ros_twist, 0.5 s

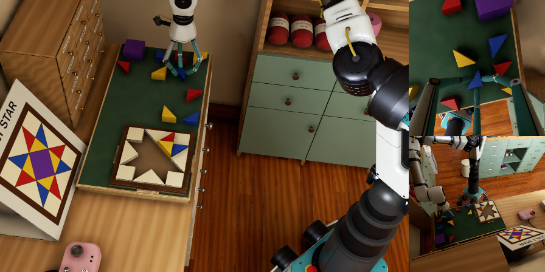R 145 -720 59, 0 1 -100, -100 1 0, 29, tips 0 -22 198, 18 10 198, -18 10 198. Base. Camera 855 156 1165, -43 -44 -79, -77 63 6

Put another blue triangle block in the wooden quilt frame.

twist: {linear: {x: 0.001, y: 0.000, z: -0.002}, angular: {x: 0.00, y: 0.00, z: 0.00}}
gripper: {position: 0.031}
thumb: {thumb_x: 0.000, thumb_y: 0.003, thumb_z: 0.002}
index: {index_x: 0.000, index_y: 0.001, index_z: 0.002}
middle: {middle_x: -0.001, middle_y: 0.000, middle_z: 0.002}
cmd_vel: {linear: {x: 0.000, y: 0.000}, angular: {z: 0.000}}
